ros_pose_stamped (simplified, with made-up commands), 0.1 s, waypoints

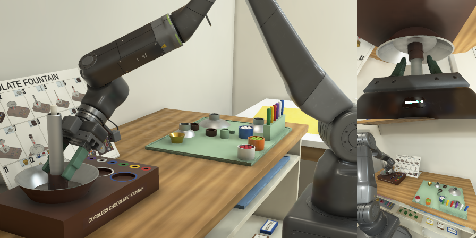R 595 366 950, 12 70 -71, -99 17 0, 56. Base. Camera -85 1093 1296, 46 -86 -23, -88 -47 0
pose: {position: {x: 0.5947, y: 0.3659, z: 0.9501}, orientation: {x: -0.596, y: 0.706, z: 0.247, w: 0.292}}
gripper: {position: 0.0559}
base: {forward: 0.0000, left: 0.0000, turn_left: 0.000}

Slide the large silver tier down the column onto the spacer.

pose: {position: {x: 0.5923, y: 0.3432, z: 0.9682}, orientation: {x: -0.598, y: 0.705, z: 0.245, w: 0.293}}
base: {forward: 0.0000, left: -0.0003, turn_left: 0.000}
